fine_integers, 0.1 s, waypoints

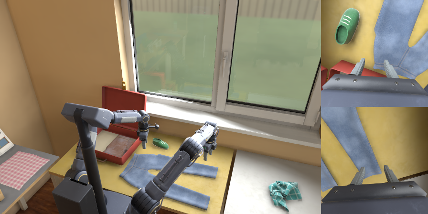R 591 -378 98, 0 0 -100, 97 -22 0, 56. L 550 45 98, 0 0 -100, -96 -29 0, 56. Base. Camera -674 -630 1245, 78 35 -52, 39 -92 -3
59068,-37812,9814,-24548,-19559,0,5603,55022,4535,9820,-25168,18770,64,5601,0,0,0

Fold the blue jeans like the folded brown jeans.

59077,-37830,9119,-23854,-20381,22,5603,55033,4546,9174,-24588,19518,78,5601,-27,0,0
